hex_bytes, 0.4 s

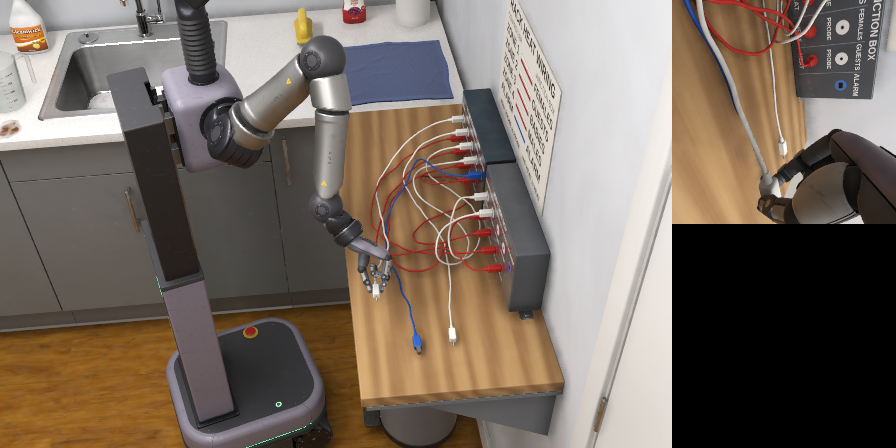R 19 1255 1163, 0 82 -57, 100 0 1, 3, tips 12 27 104, 14 48 105, 6 37 55, -8 34 50. Base. Camera 1328, -4 68 73, 100 5 0

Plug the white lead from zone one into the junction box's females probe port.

8839E96E156D7F9446FFF80080080080080080080180F7D480280D7F3800800800
